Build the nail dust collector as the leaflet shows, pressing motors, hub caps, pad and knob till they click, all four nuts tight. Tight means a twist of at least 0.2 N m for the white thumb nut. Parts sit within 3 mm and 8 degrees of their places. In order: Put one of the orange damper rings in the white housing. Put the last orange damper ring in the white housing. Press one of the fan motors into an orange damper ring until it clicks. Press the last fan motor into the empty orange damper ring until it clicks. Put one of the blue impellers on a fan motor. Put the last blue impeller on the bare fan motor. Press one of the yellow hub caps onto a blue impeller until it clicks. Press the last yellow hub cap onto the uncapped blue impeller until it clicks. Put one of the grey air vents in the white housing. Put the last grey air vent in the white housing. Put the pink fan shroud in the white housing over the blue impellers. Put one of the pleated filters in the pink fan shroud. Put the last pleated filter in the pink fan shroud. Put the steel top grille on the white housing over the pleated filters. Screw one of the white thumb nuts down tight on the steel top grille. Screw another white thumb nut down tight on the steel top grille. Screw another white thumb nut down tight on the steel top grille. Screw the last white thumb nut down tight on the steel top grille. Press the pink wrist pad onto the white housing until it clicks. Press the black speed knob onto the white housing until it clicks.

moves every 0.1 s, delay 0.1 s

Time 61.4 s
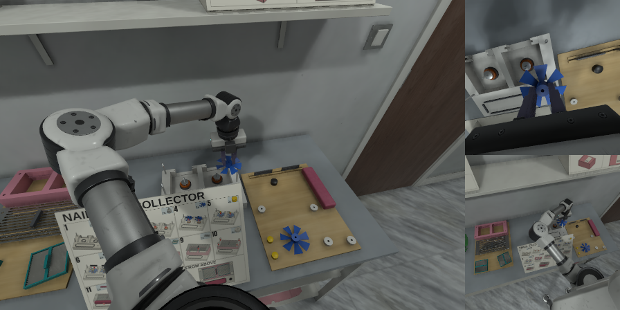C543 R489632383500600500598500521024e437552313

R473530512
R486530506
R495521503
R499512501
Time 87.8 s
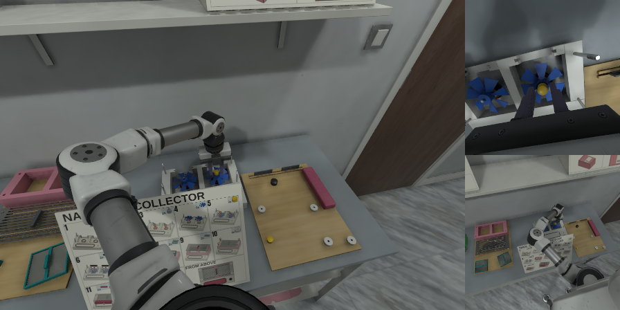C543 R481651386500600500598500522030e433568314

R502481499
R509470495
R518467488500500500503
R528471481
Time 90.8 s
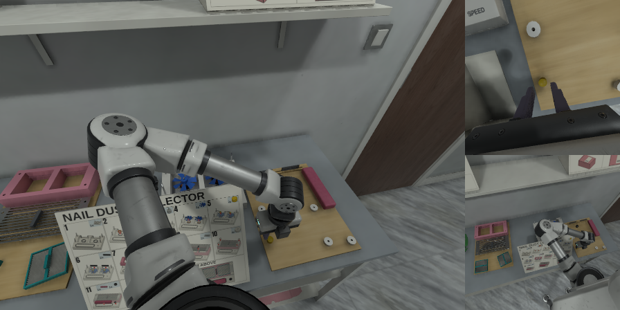C543 R528654324498599510598500522033e447559323

R500517501505500501500
R500516500
R500514500
R500508500
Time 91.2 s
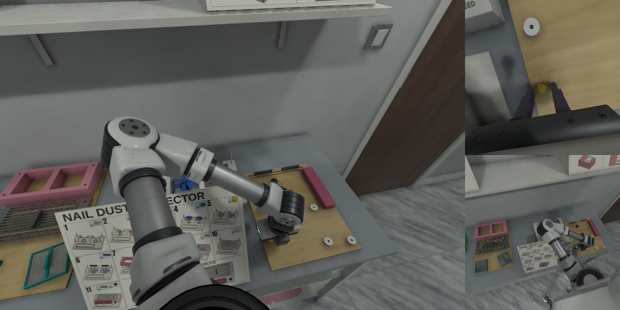C543 R528661324497599514598500522033e449563325

R500503500
hold
R500500500500500500477
hold
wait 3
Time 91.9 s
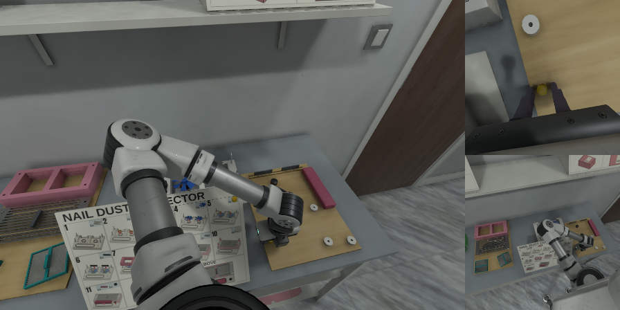C543 R528661324497599514598500522033e450563325

hold
hold
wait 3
R500490500
R500479501
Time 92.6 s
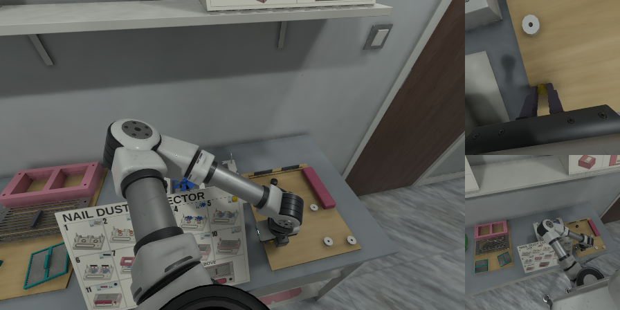C543 R528661324497599514598500522019e450563325

R499467505
R498462512
R495468528
R493479543
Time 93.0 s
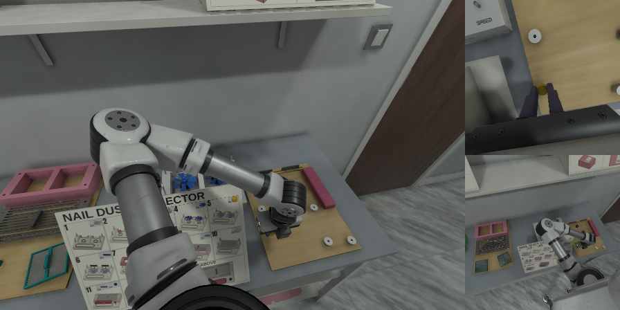C543 R528649326497599514598500522019e447555322

R492486552
R492488553
R491488553
R488487552
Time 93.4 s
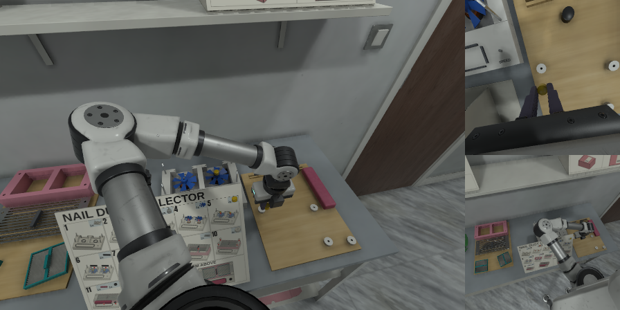C543 R524641349497599514598500522019e444551319

R483487550
R476488545
R465489536501500500500
R456490527
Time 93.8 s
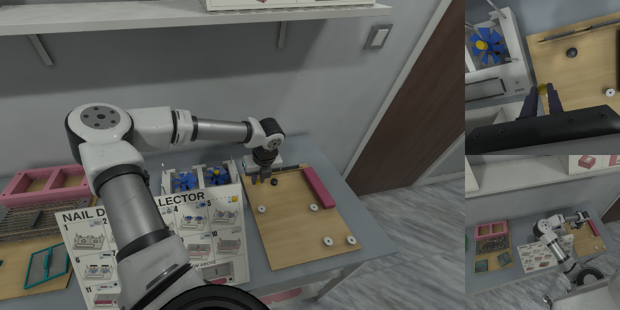C543 R516636368497599514598500522019e441551317

R450493517
R448498511
R447504508
R447507506500500500500
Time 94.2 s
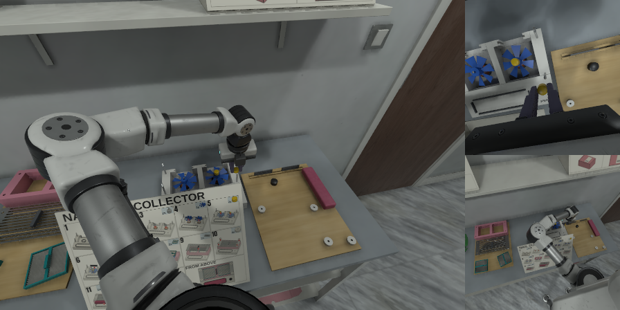C543 R495634375497599515598500522019e431552307

R447509506
R447511505
R447511506
R447511506
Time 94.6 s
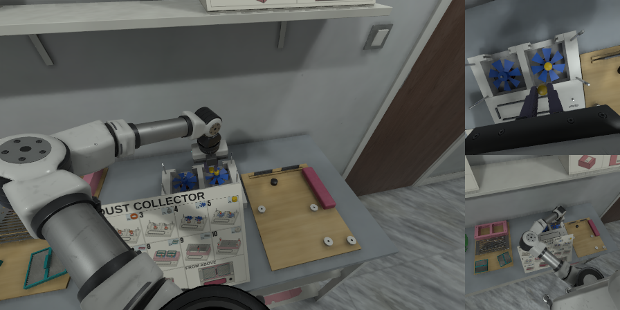C543 R473638377497599514598500522019e422555298

R450511506
R455513505
R469515503
R484515501
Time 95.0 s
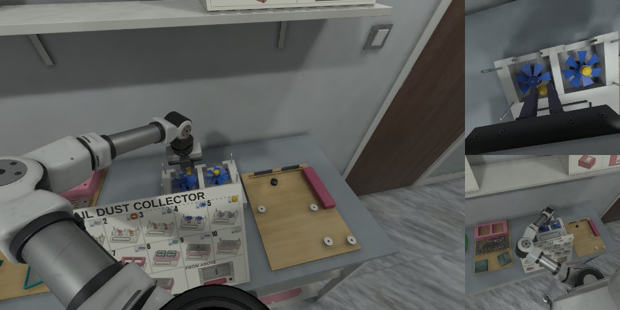C543 R453643379497599514598500522019e417560292

R495510501
R498505501
R500502500
hold
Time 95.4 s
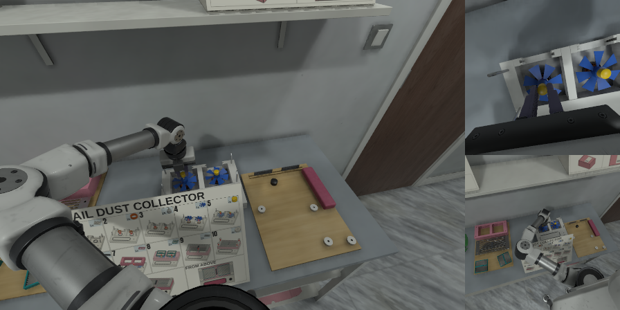C543 R450647380496599514598500522019e417561292

hold
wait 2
R500504500
R500508500
R500509500
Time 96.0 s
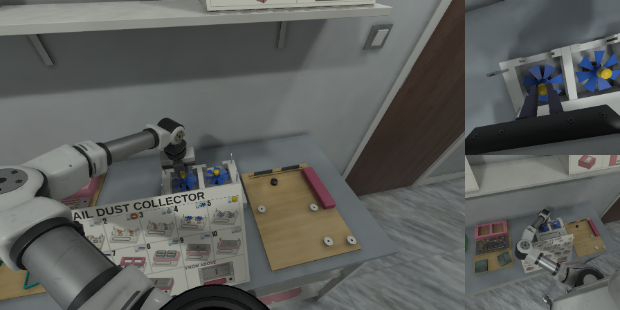C543 R450648379497599514598500522019e417562292

R500506500
R500504500
R500504500
hold
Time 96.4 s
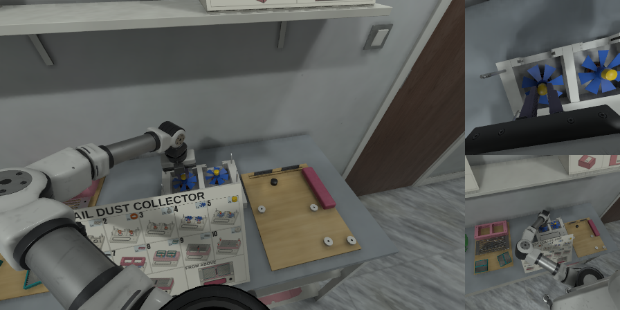C543 R450650380496599515598500522019e417563293

hold
hold
R500503500
R500506500
R500509500
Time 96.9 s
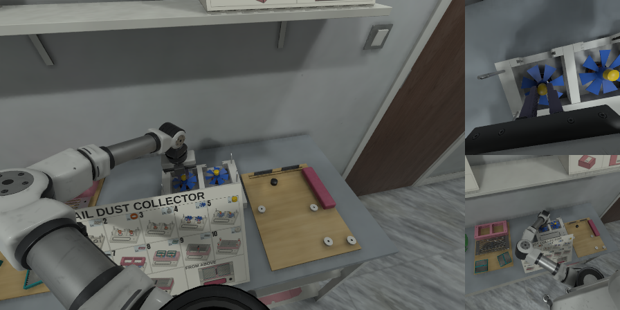C543 R450651380496599515598500522019e417564293

R500511500
R500512500
hold
hold
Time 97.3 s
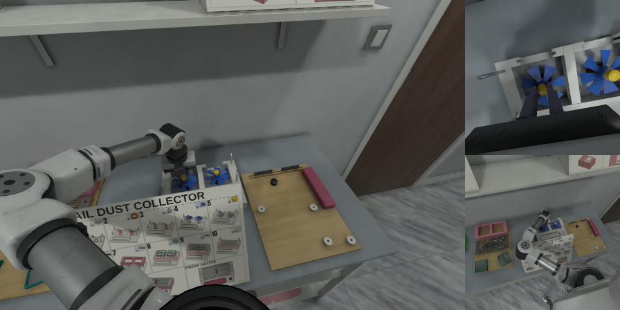C543 R450651380496599515598500522019e417564294

R500505500
R500500500
R500499500
hold
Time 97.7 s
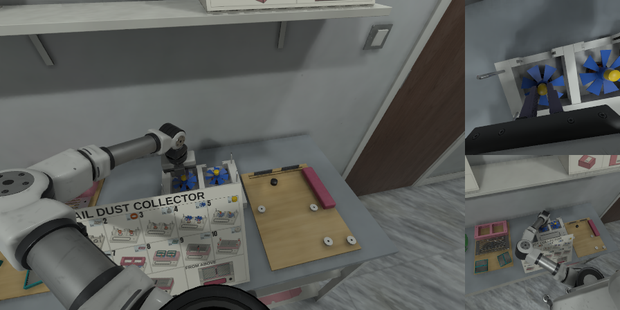C543 R450651379496599514598500522019e417563293

hold
hold
R501500500500500500511
hold
hold
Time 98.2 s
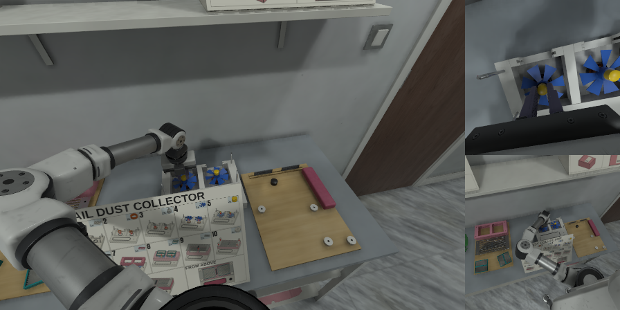C543 R450651379496599514598501522019e417563293

R500500500
hold
hold
hold
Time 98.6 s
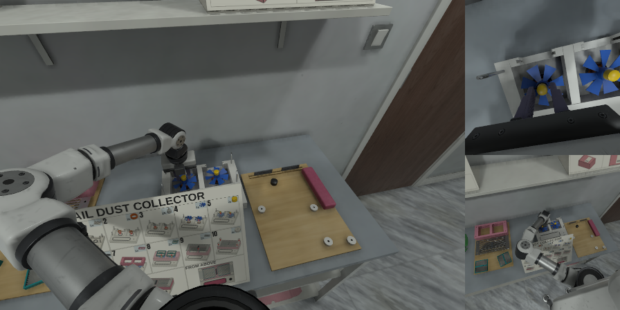C543 R450651380496599514598500522030e417564293

R500490500
R502480500500499499500
R511475502500494500500
R522477504499488500488
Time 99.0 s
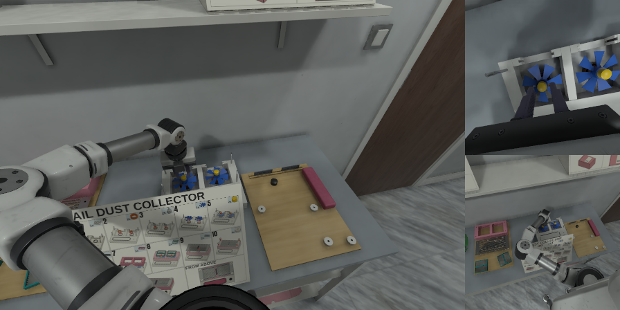C543 R452644380496599515597500525030e418560293

R530484505498484500500
R532491505498481499500
R533495505498480499500
R534495506498481499500
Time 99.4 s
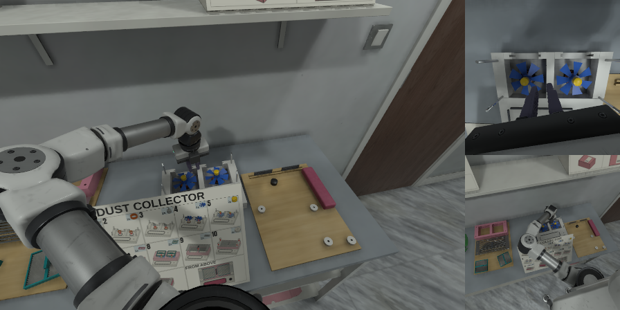C543 R463640382494599511589500546018e422557299

R534495506498481499500
R534495506499481499500
R534496505499481499500
R534496505499481499500
